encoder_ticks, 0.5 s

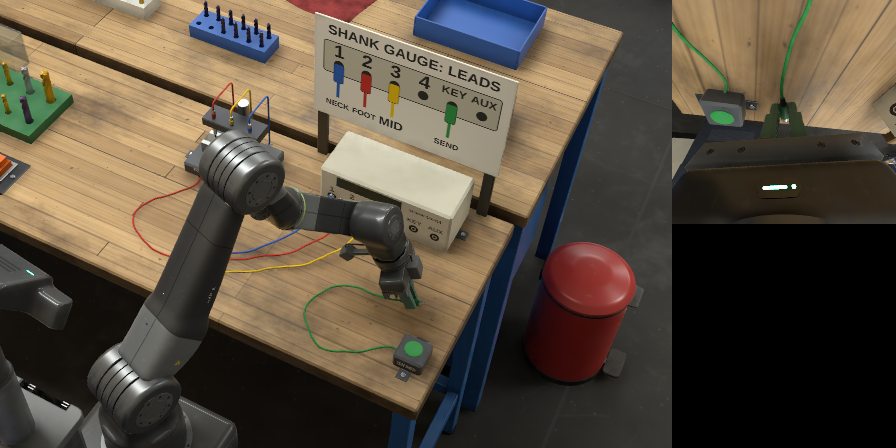R joints 21 42 91 -26 38 71, 531 -303 54, 10 -32 -94, 95 31 0, 12. Torso joints 449. Base. Camera -574 -675 1629, 58 28 -76, 47 -88 3
2283,2522,3082,1756,2476,2853,12,449,0,0,2048

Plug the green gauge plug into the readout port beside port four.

2247,2506,3037,1847,2472,2564,0,449,0,0,2048
